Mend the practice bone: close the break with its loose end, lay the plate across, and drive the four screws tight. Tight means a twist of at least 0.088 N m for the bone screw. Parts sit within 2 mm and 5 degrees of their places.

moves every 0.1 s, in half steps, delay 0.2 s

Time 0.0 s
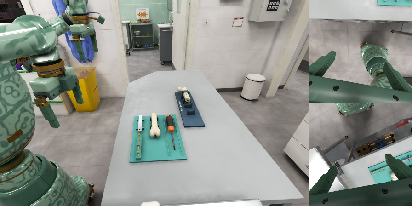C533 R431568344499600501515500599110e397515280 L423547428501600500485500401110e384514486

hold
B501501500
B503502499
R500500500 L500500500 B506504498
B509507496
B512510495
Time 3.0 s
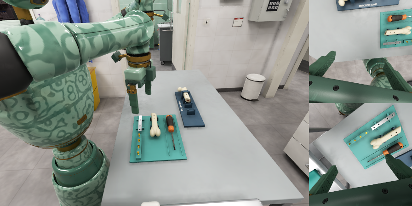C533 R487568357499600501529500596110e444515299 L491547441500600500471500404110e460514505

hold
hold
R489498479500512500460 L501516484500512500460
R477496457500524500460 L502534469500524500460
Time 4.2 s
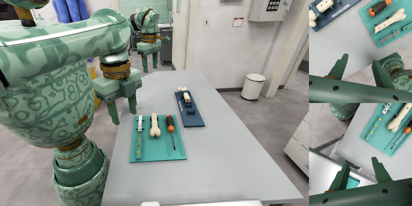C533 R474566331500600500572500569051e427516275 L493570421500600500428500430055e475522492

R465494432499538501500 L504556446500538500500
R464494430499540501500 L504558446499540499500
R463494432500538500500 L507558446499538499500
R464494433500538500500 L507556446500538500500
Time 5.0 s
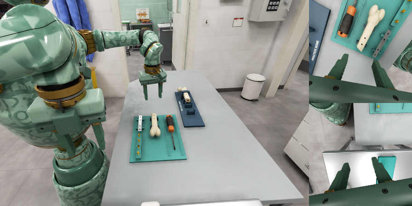C533 R460564302500600500598500519051e401519259 L495595397500600500402500481055e487540470

R470496441499534501500 L504558476500516500500
R476496455499526501500 L501546490499508499500
R487496476499514501500 L500526500e496526502
hold
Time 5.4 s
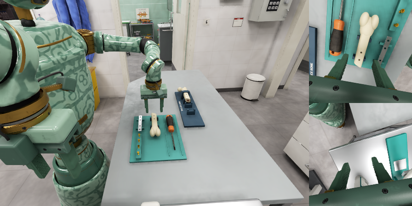C533 R453563289500600501600500494051e390522256 L496608391500600500400500495055e488549464

hold
hold
hold
hold
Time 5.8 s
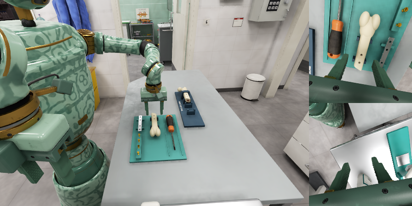C533 R453563288500600500600500492051e389522256 L496609392500600500400500495055e487550465

hold
L500514494
L497530489
L495540490
L498542493
L499540499
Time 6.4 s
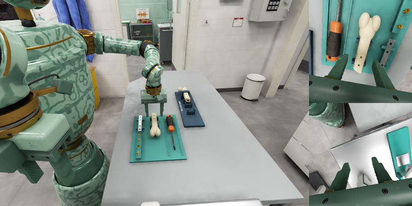C533 R453563288500600500600500492051e389522256 L495613390500600500400500495055e487554463

L500532500
L500518500
hold
hold
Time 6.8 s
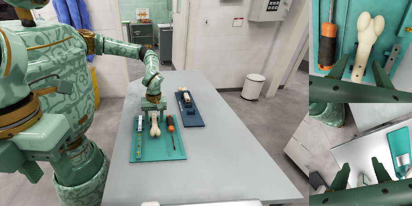C533 R453563288500600500600500492051e389522256 L495621389500600500400500495055e486558462

L499498501500500500460
L499498501500500500460
L499498499500500500460
L499498499500500500490
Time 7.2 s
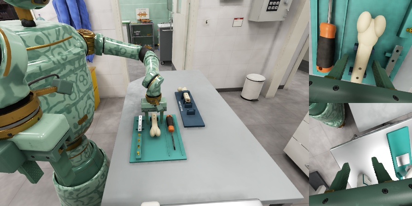C533 R453563288500600500600500492051e389522256 L495621390500600500400500495029e486558462

L500498500500500500490
L499498501500500500490
hold
hold
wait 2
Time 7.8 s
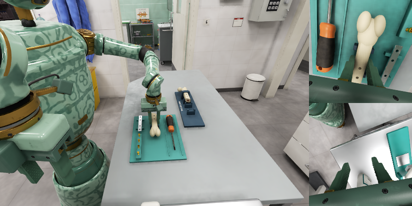C533 R453563288500600500600500492051e389522256 L495621389500600500400500495026e486558462

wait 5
L499476501
L501454501
L514444508
L535446519
L563458535
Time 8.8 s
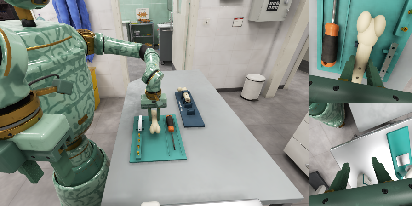C533 R453563288500600500600500492051e389522256 L496613390500600500400500495026e487553463

L585474547
L596484552
L599484552
L598484554499502499500
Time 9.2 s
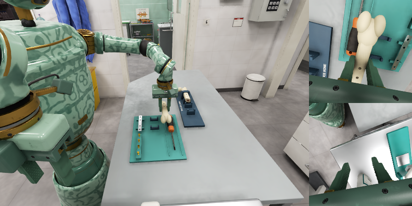C533 R453563288500600500600500492051e389522256 L513607399499600500400499495026e487549467

L598484554
L596486552
L588492547
L559510531
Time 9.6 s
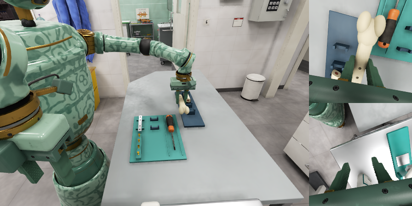C533 R453563288500600500600500492051e389522256 L534604410499600499400499496026e487548466

L530526517
L510522507
hold
hold
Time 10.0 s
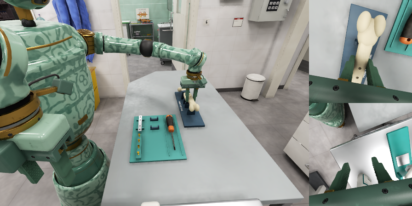C533 R453563288500600500600500492051e389522256 L543608415499600500400499496026e488550463

hold
L500512497500502511500
L500522497501502523500
L498522496501500520500
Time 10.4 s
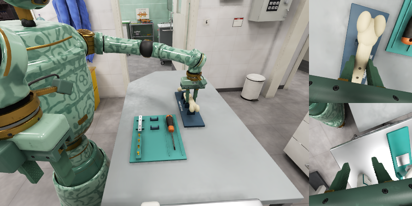C533 R453563288500600500600500492051e389522256 L543609415497600500400497497026e488550461

L497516497499500510500
L497512500499500504500
L500510500
L503506500
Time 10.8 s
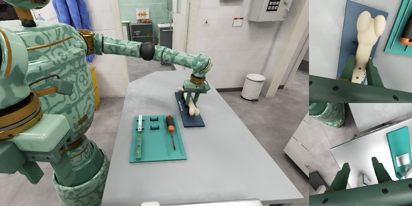C533 R453563288500600500600500492051e389522256 L542613414486599500401486497026e489552454

L503504500
L503502500501500493500
L501502501501500484500
L500504503501500482500
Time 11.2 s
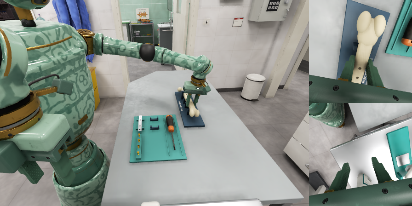C533 R453563288500600500600500492051e389522256 L543615414488599500401488497026e489553453

L499506501499500483500
L497506500500500489500
L497506500
hold
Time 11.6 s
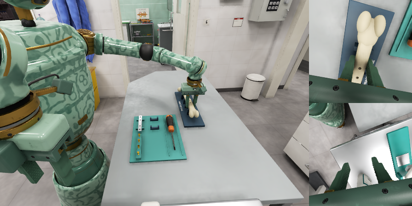C533 R453563288500600500600500492051e389522256 L543616414500600500400500497026e487554461

hold
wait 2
L500498503
L499498504
L499500507
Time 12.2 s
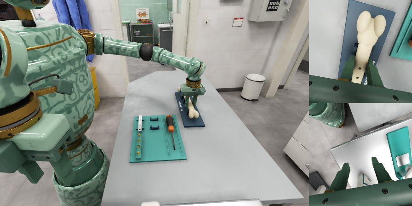C533 R453563288500600500600500492051e389522256 L543616414500600500400500497026e487554461

hold
L499498504
L499498504
L499498504
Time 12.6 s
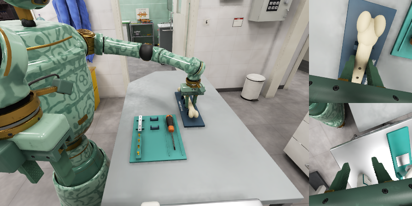C533 R453563288500600500600500492051e389522256 L543617415500600500400500497026e487554462

hold
hold
L499498504500500500516
hold
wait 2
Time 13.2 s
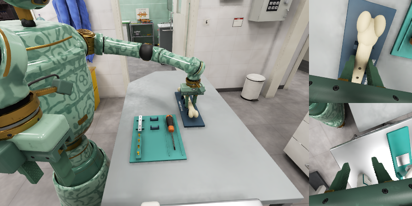C533 R453563288500600500600500492051e389522256 L543617416500600500400500497042e487554463

hold
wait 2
L499480499
L496460499500500500494
L481450493
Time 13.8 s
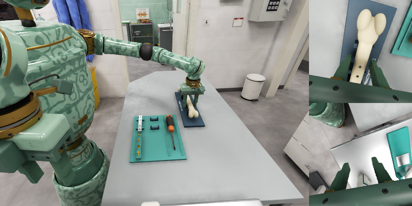C533 R453563288500600500600500492051e389522256 L543616416500600500400500497042e487554463

L461454486
L434470474
L411484466
L400494461
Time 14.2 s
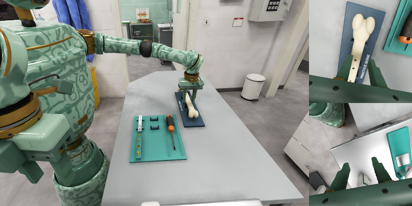C533 R453563288500600500600500492051e389522256 L537607413500600500400500497036e487550468

L398494459
L398494459500498503500
L400494461
L400496461
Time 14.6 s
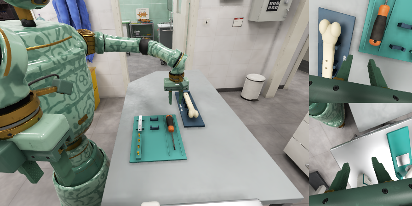C533 R453563288500600500600500492051e389522256 L517605405501600500400501497036e486548472

L398494459500498500500
L400494458
L401496459
L414506466
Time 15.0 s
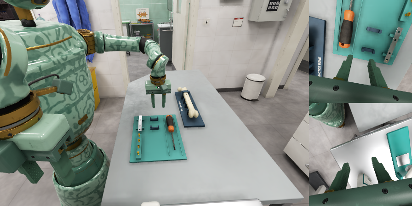C533 R453563288500600500600500492051e389522256 L495604397501600500400501495036e487546469

L430518472
L456532483
L480536492
L496524499
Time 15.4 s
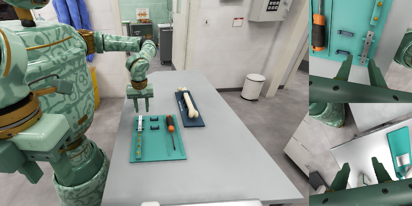C533 R453563288500600500600500492051e389522256 L479606390501600500400501495036e488548463

hold
hold
hold
L499514501
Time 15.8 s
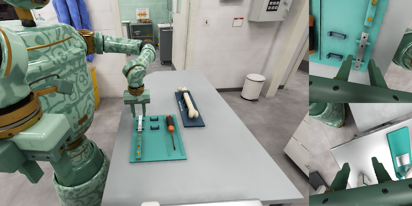C533 R453563288500600500600500492051e389522256 L478610390500600500400500495036e488550462

L499528501
L500536500
L500538500
L499536501
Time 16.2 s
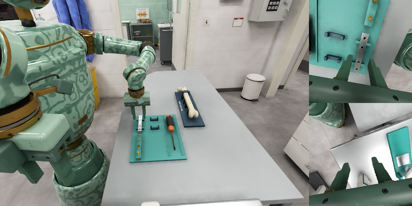C533 R453563288500600500600500492051e389522256 L478615390500600500400500495036e487554462

L499530501
L499516501
L500504500500500500500
hold
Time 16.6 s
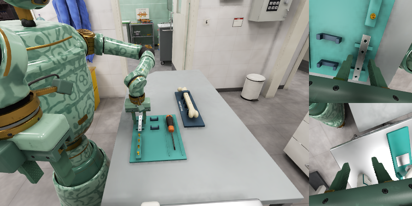C533 R453563288500600500600500492051e389522256 L478622390500600500400500495036e486558462

L500500500500500500474
hold
hold
hold
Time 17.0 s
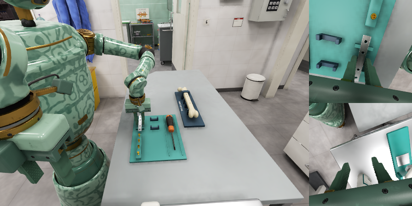C533 R453563288500600500600500492051e389522256 L478622390500600500400500495015e486558462

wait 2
L499478501
L501456501
L516444509
L532446522
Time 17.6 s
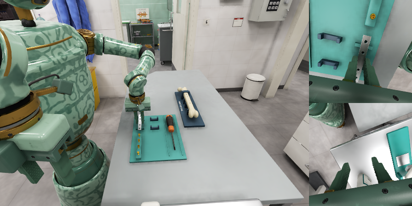C533 R453563288500600500600500492051e389522256 L478617390500600500400500495015e487555463

L556460539e493480543
L579478556
L591488561
L594490561500502500500
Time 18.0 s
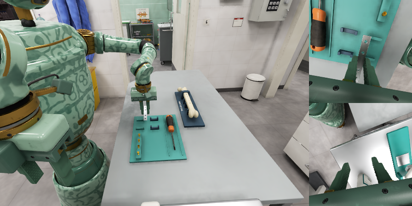C533 R453563288500600500600500492051e389522256 L489609398500600500400500495015e486550471

L591490561
L592488562
L592488562
L591488561501500499500
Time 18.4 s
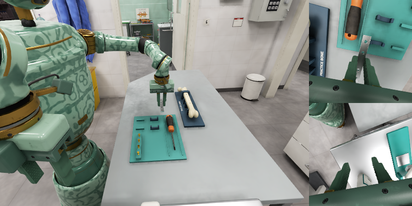C533 R453563288500600500600500492051e389522256 L510607411499600500400499496015e483548479

L591488561
L587490557
L569492543
L548494531
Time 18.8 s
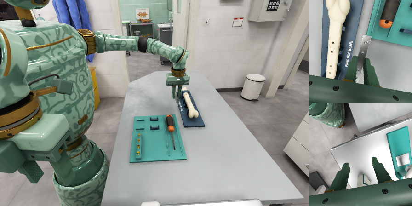C533 R453563288500600500600500492051e389522256 L530605424499600500400499496015e483548480

L524496515
L507498504501502499500
hold
hold
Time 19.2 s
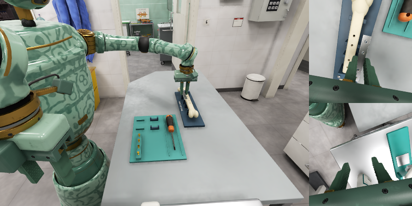C533 R453563288500600500600500492051e389522256 L536604428500600501400500497015e483548478

hold
L511506500
L524512501
L530518501
L527520501
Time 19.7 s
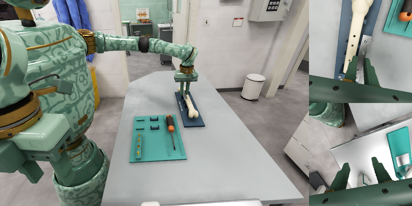C533 R453563288500600500600500492051e389522256 L538605428499600501400499497015e484548476

L516520501500500497500
L507516501
L501510501
hold
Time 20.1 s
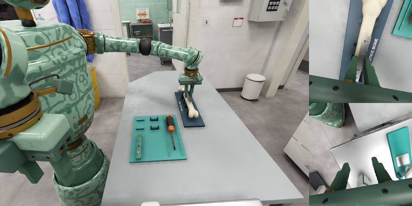C533 R453563288500600500600500492051e389522256 L543609428500600501400500497015e485551473

hold
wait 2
L500500500
L500504500
hold
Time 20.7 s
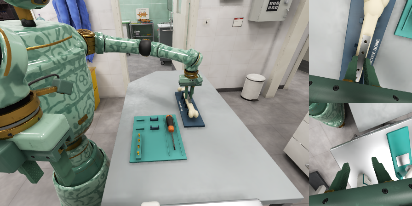C533 R453563288500600500600500492051e389522256 L543610428500600501400500497015e485551472

L499504501
L497504500
L499498501
hold
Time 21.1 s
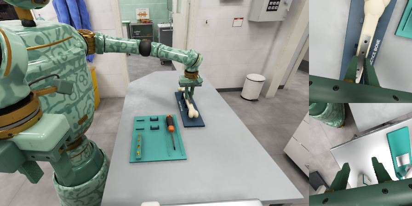C533 R453563288500600500600500492051e389522256 L543611428500600501400500497015e485551472

L500498500
hold
hold
hold
L500498500500500500513
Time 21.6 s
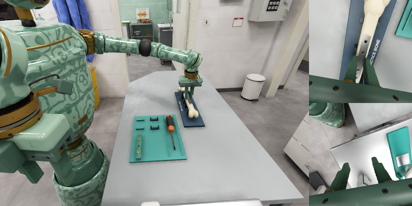C533 R453563288500600500600500492051e389522256 L543611428500600501400500497015e485551472

hold
hold
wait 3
L497480500
L493462496500498500493
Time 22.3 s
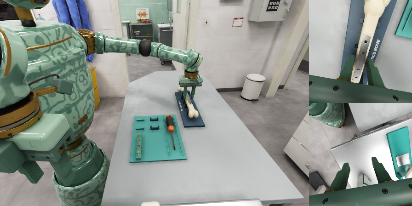C533 R453563288500600500600500492051e389522256 L543611428500600501400500497028e485551472

L475462477500494500500
L453476456499488501500
L436490440499484501500
L426498430500482500500
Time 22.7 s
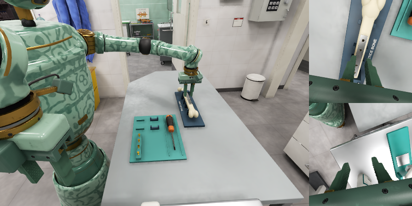C533 R453563288500600500600500492051e389522256 L539605424500600501400500494021e485548474

L423500427500482500500
L423502425499482501500
L423502425499482501500
L421504426500480503500
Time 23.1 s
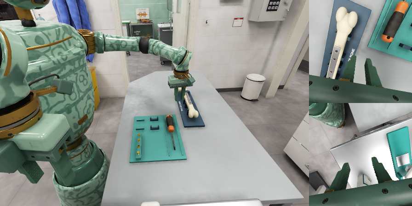C533 R453563288500600500600500492051e389522256 L524604410501600501402501481021e486547472

L423502427500480500500
L424502426500482500500
L424502426499482501500
L424502426499480501500
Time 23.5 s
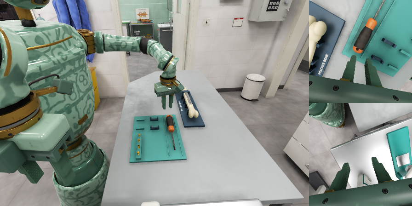C533 R453563288500600500600500492051e389522256 L507605394501600501406501467021e488546463

L424500426499480501500
L424502429500482500500
L429506433500482500500
L437510438497484500500
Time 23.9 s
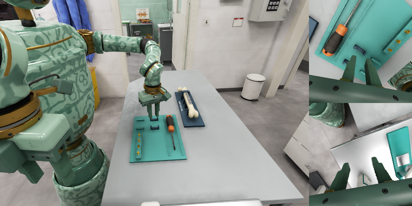C533 R453563288500600500600500492051e389522256 L491606378500600500411500454021e490544449

L458520460499490501500
L478528482
L494522495
L499508499499500499500
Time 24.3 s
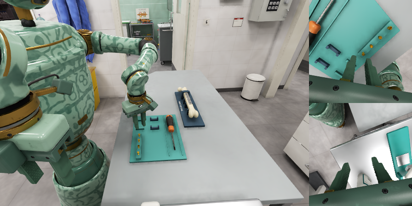C533 R453563288500600500600500492051e389522256 L479609367499600500416500446021e490546440

hold
hold
hold
hold
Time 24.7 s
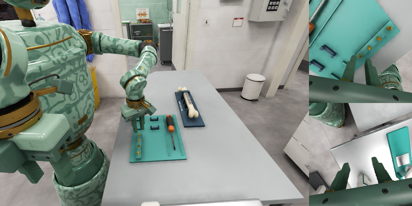C533 R453563288500600500600500492051e389522256 L479611367500600500416500446021e490547439

L500510500
L499520501
L499524501
L499524501
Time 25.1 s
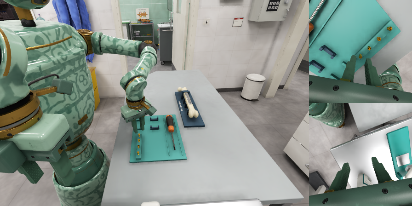C533 R453563288500600500600500492051e389522256 L479613367500600500416500446021e489548439

L499524501
L499520501
L499512501
hold
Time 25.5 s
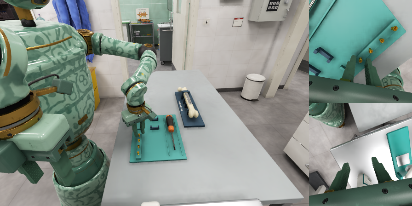C533 R453563288500600500600500492051e389522256 L479618367500600500416500446021e489552439

hold
L500498500500500500485
hold
hold
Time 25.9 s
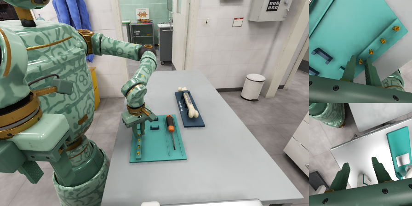C533 R453563288500600500600500492051e389522256 L479619367500600500416500446017e489552439

hold
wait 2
L499488501
L499476501
L500464500
